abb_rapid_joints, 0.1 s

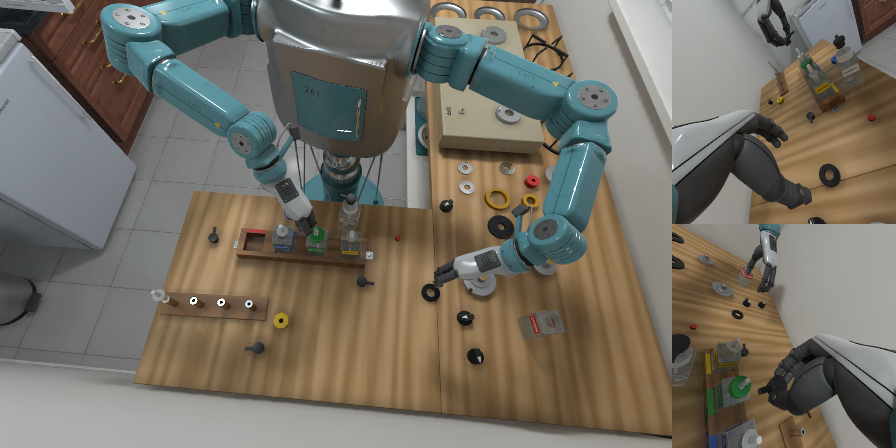R joints 116 16 -108 101 85 -42 37, 471 55 229, -1 0 -100, 58 81 0, 19, tips 14 30 124, 23 64 125, 6 64 125. L joints 106 80 -106 88 123 -62 -60, 460 427 178, -1 0 -100, -53 85 1, 74, tips 15 -2 124, 24 -91 125, 6 -91 125. Torso joints 319. Base. Camera 750 233 893, -40 -14 -90, -33 94 1
T_ROB_R: MoveAbsJ [116.3,16.4,-108.4,100.6,85.3,-42.3,36.5], vmax, fine, tool0;
T_ROB_R: g_MoveTo 19.1;
T_ROB_R: Set_thumb [14.0,30.2,124.0];
T_ROB_R: Set_index [23.1,64.3,125.2];
T_ROB_R: Set_middle [6.3,64.4,124.9];
T_ROB_L: MoveAbsJ [106.2,80.1,-105.8,88.4,123.2,-62.1,-59.6], vmax, fine, tool0;
T_ROB_L: g_MoveTo 73.8;
T_ROB_L: Set_thumb [15.4,-2.3,124.3];
T_ROB_L: Set_index [23.8,-91.2,125.3];
T_ROB_L: Set_middle [6.1,-90.9,124.8];
Set_torso [319.3];
Set_base [0.0,0.0,0.0];

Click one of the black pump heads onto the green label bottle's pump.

T_ROB_R: MoveAbsJ [114.4,11.2,-109.1,97.0,82.6,-41.2,39.8], vmax, fine, tool0;
T_ROB_R: g_MoveTo 4.3;
T_ROB_R: Set_thumb [16.7,53.1,116.0];
T_ROB_R: Set_index [21.3,52.0,121.2];
T_ROB_R: Set_middle [6.1,55.1,121.5];
T_ROB_L: MoveAbsJ [106.6,86.1,-106.9,88.4,117.2,-55.2,-47.4], vmax, fine, tool0;
T_ROB_L: Set_thumb [15.5,-2.3,124.3];
T_ROB_L: Set_index [23.7,-91.4,125.3];
T_ROB_L: Set_middle [6.0,-90.5,124.8];
Set_torso [320.5];
